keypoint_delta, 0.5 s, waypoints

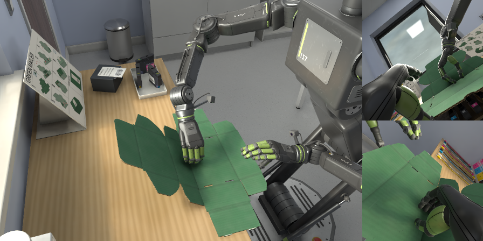R 42 823 740, 0 100 0, 31 -1 -95, 23, tips 14 29 124, 21 66 125, 4 66 126, -12 67 122, -28 68 109. L 226 788 684, -85 51 -14, 50 86 8, 96, tips 15 16 122, 21 -106 124, 4 -106 125, -12 -107 121, -28 -105 102. Base. Camera 1641, -1 66 75, 100 1 0

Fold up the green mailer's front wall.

R501510501503500494501500502t500501500m499500500r499500499l500500500 L414419475578534514526590506t501493502i500500500m500501500r500500500l500500500 B500500500
